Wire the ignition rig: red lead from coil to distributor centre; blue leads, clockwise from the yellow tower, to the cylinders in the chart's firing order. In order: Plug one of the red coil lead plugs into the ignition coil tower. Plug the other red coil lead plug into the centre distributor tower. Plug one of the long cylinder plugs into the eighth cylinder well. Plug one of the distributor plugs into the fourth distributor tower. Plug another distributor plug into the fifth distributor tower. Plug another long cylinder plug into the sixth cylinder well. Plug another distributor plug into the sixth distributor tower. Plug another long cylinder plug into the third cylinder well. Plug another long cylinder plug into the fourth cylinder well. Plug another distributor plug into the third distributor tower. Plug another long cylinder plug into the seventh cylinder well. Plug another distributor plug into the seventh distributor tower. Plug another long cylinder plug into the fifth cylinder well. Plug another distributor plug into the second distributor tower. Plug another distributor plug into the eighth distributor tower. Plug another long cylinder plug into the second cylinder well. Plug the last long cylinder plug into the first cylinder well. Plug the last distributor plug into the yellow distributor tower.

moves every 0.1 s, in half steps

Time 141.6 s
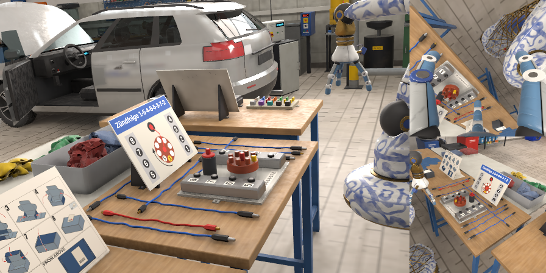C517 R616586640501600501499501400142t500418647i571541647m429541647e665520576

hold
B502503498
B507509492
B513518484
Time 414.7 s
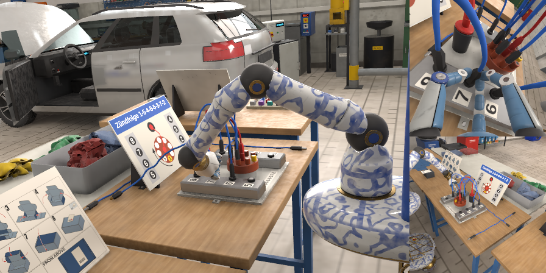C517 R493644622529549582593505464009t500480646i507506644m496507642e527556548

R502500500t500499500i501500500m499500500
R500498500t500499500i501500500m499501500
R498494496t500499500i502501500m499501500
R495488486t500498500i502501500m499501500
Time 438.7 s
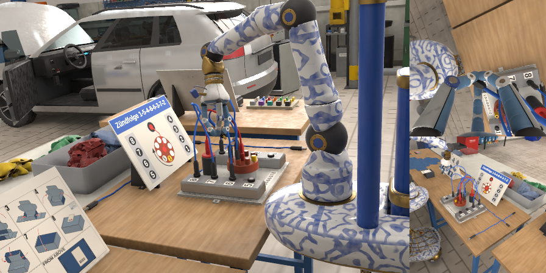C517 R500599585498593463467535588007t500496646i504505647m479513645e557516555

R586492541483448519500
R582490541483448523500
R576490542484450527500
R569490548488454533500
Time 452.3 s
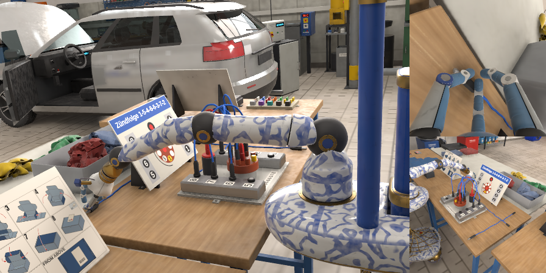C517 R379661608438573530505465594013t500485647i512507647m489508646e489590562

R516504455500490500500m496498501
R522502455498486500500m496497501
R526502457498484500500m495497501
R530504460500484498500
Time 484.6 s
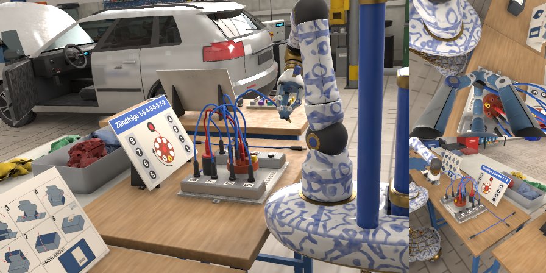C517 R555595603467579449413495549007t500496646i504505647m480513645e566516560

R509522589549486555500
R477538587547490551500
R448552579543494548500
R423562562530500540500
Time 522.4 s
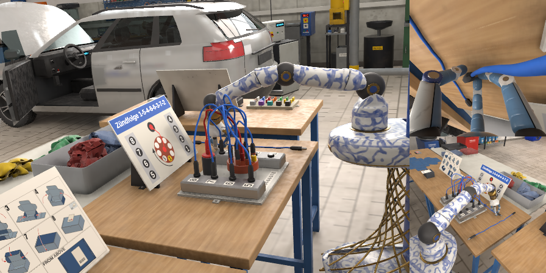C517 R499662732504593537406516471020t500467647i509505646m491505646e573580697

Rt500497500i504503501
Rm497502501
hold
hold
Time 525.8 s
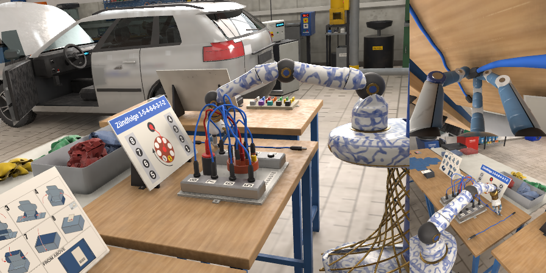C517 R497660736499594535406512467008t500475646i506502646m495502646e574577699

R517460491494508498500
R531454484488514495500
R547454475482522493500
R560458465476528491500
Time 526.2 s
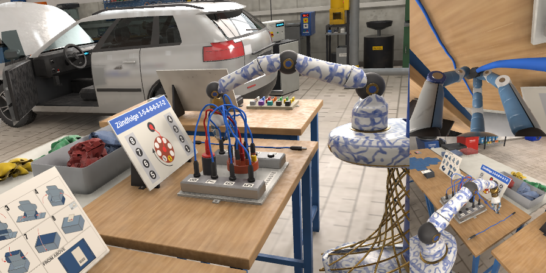C517 R504652732505596527404512476008t500475646i506502646m495502646e577567700

R569462456474530491500
R571468452473530488500
R571470448468528490500
R569474446462524494500
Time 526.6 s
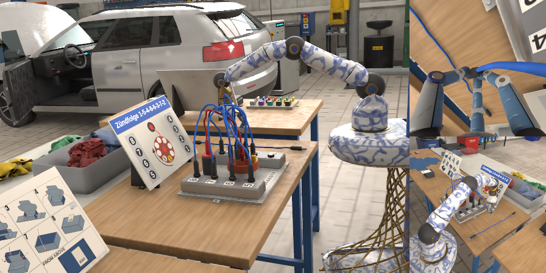C517 R519645721514599505401514494008t500475646i505502646m495502646e585554703

R565474443458520502500
R557478443455518516500
R551482443452518529500
R541482440452520535500
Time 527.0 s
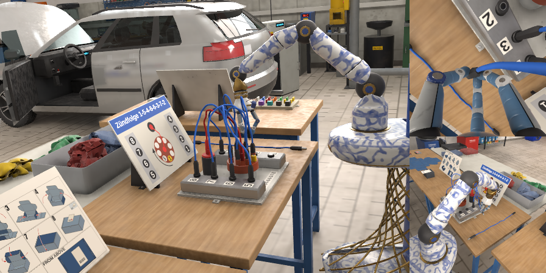C517 R531640707501596473400503504008t500475646i505502646m495502646e599539711

R530480434456522534500
R512478425459520522500
R500476418459516510500
R490476417462512502500
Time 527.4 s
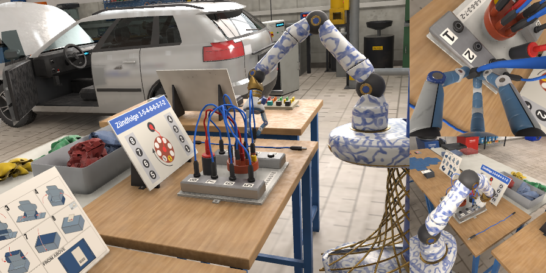C517 R534636690480582447403489520008t500475646i505502646m495502646e610534717

R486482421464508498500
R486500433468504498500
R487516451476504501500
R491522473486504501500
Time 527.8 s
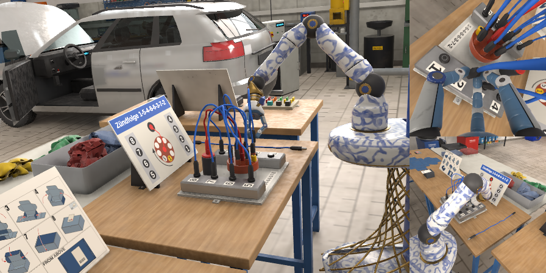C517 R531635676478569432404495526008t500475646i505502646m495502646e606538721

R499520488
R500512496498500500500
hold
hold
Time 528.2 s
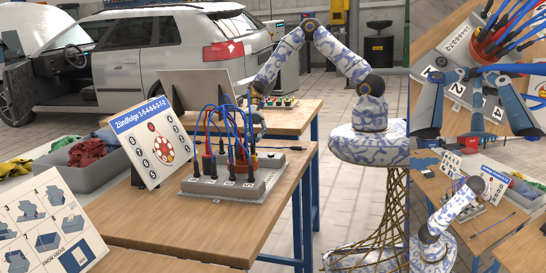C517 R531638674477568430404496527008t500475646i505502646m495502646e605541723

hold
R500502500502500498500
R500506500502500496500
R500508500502500496500
R500510502
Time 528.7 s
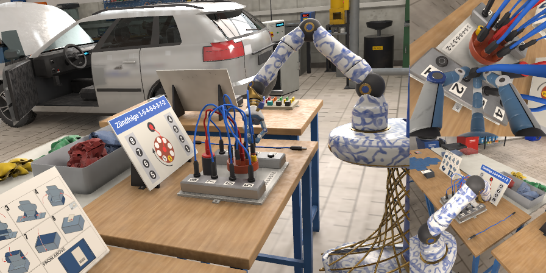C517 R531639674479569431404498527008t500475646i505502646m495502646e604541722

R500510500
R500508500
R500508500
R500508500
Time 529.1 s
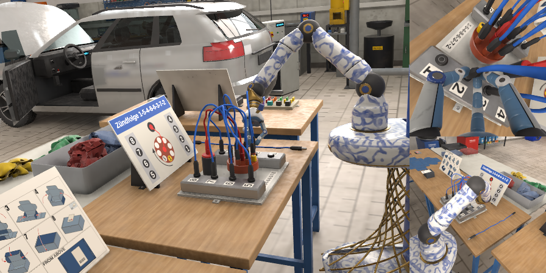C517 R531641674479569431404498527008t500475646i505502646m495502646e603542723

R500508500
R500506500
R500504500
hold
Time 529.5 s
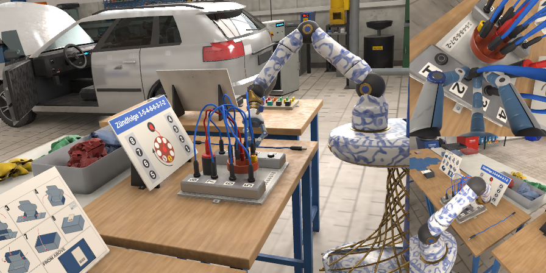C517 R531642674479569431404498527008t500475646i505502646m495502646e602543723

hold
R500504498t500524488i470484474m530483473
R500508498502500500500i469484473m531483472
R500512498t500525488
R500514498502500500500
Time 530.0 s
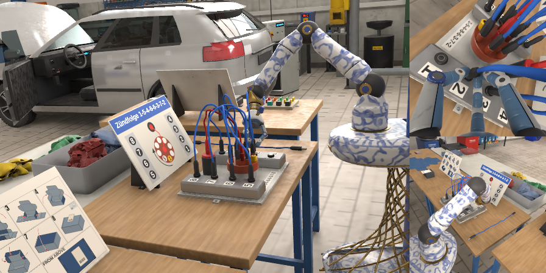C517 R531643674479569431404498527008t500476646i506502646m496502646e602543723

R500512498t500525487i469484472
R500512500
R500516500
R500518500t500524488
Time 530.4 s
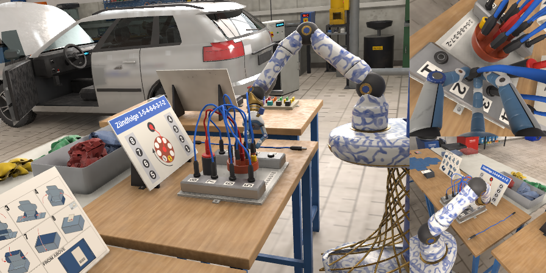C517 R531645674479569431404498527007t500476645i506502646m496503646e601544723

R500518498
R500518498
R500518498
R498520500
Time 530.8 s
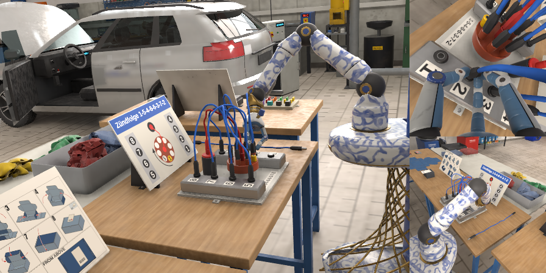C517 R531646674479569431404498527007t500476645i506502646m497503646e601545724

R498522500
hold
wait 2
R498514498t500513495i481491488m515490488
R498510496t500499500i499500500m500500501
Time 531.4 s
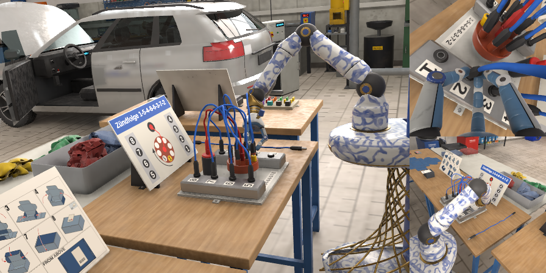C517 R531646674479569431404498527008t500476645i508502647m498503645e600546724

R500506496i501500500m499500500
R500500498t500499500i501501500m499501500
R502488506t500499500i501500499m499500499
R505480518t500498500i501501499m499501499
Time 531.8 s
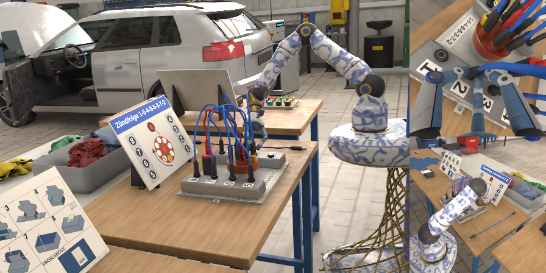C517 R531646675479570431404498527013t500473646i510503647m496504646e601545724

R510464535500502498500t500491500i509506499m489505499
R515452549502510494500t500488501i518512499m482510501
R521456557505530480500t500492501i516511500m481510501
R525466559508552466500t500498500i509507500m487507501
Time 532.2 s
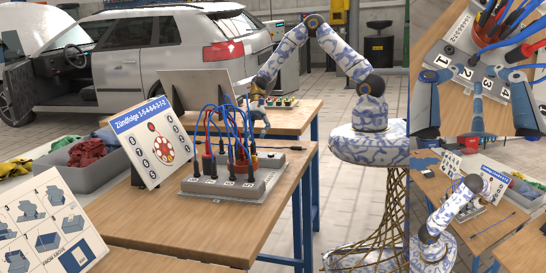C517 R535637686476574437410506542044t500463647i525514646m480513646e608537722

R523478555510566462500t500502500m493503500
R525486551510570462500t500504500
R533492552514572467500t500504500
R545500555520570469500t500504500
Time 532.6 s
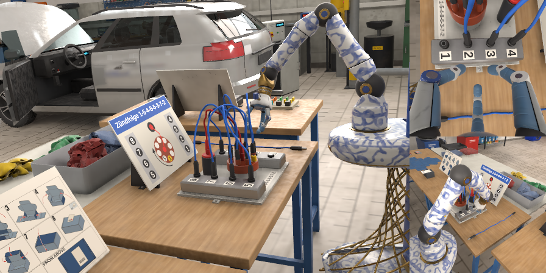C517 R542634699468586459448520583045t500467646i526515646m475514646e617526710

R565514556531562474500t500504500
R579526556543552476500t500504500
R589534551539548474500
R596538541527550473500
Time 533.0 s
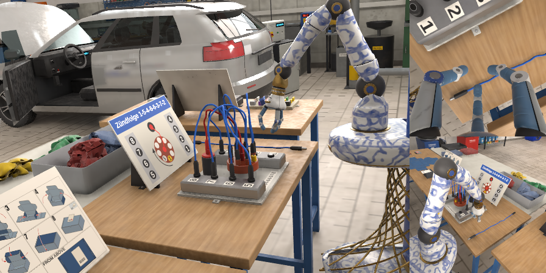C517 R557639710474596491483505598043t500471646i526515646m475514646e625520697

R600542536516558469500
R602546532508566466500
R591554527506562470500
R575558522507552474500
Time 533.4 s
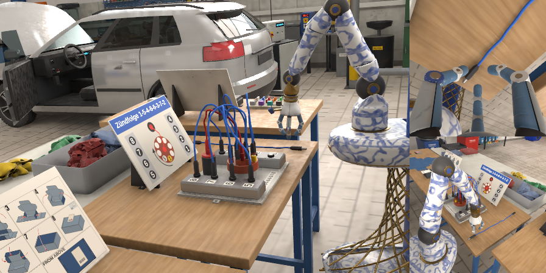C517 R580651717496600505533496594042t500471646i526515646m475514646e623520692

R547552513505532482500
R522540505502514492500
R508522502
R502508500
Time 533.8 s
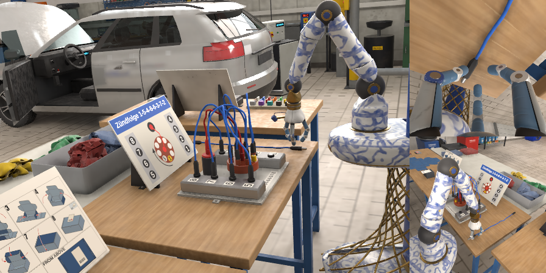C517 R585658719502600507543493590042t500471646i526515646m475514646e615524692

hold
hold
Rt500493500i492495500m509495500
Ri493496502m507496502
Ri493496501m507496501
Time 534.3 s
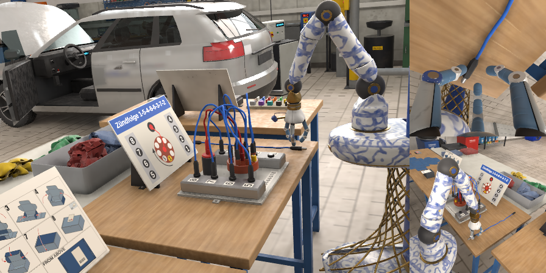C517 R585658718502600507542493590040t500468646i523513647m478513647e614524692

Ri492495500m509495500
Ri492495499m507496499
hold
hold
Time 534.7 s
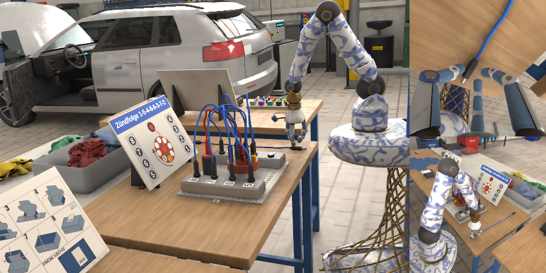C517 R585658718502600507542493590028t500464646i513507647m487507647e614524692

hold
hold
R500502500502502500500
R500506498502502502500
R502508498
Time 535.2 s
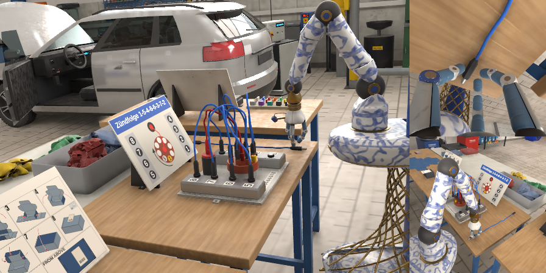C517 R585659718502600507543492590026t500465646i512507647m488507647e614524691

R502510500500500502500
R500510500
R500510500
R500512502
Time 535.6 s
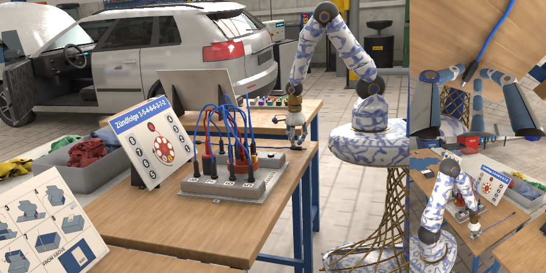C517 R585661718501600508543493590026t500465646i512506647m488507647e612525692

R500512502
R500510500
R502510500
R502512502
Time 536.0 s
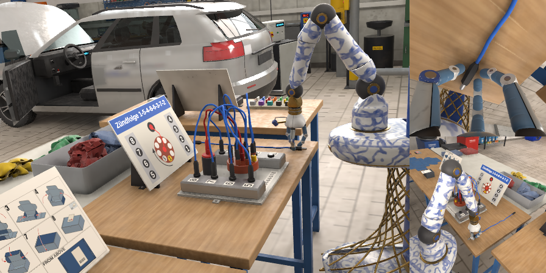C517 R585664718501600508543493590026t500465646i512506647m488507647e610527693

R500512502
R500510500
R500498500t500499501
R500498502t500498502
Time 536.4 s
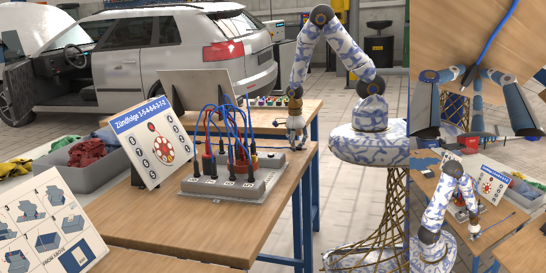C517 R585665718501600507543494590025t500466646i512506647m488507647e610527694

hold
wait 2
Rt500500499
R500506500
R500512500t500501499
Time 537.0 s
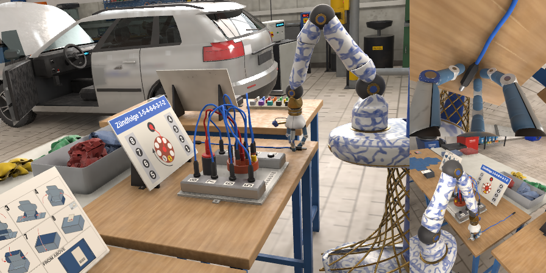C517 R585665719501600507543493590026t500465646i512506647m488507647e609527694

R500514502
Rt500500501
Rt500500503
Rm501500500
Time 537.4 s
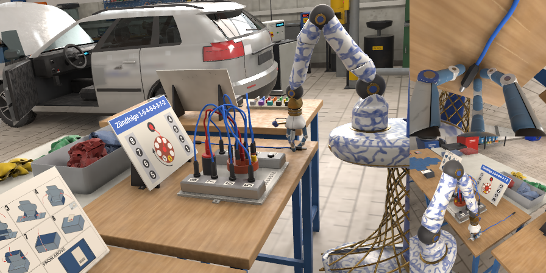C517 R585665718500600506543494590025t500465645i512506647m488507647e609527695

Rt500499504
Rt500502501i495497500m505497500
Rt500505500
Rt500506500i495497500m505497500
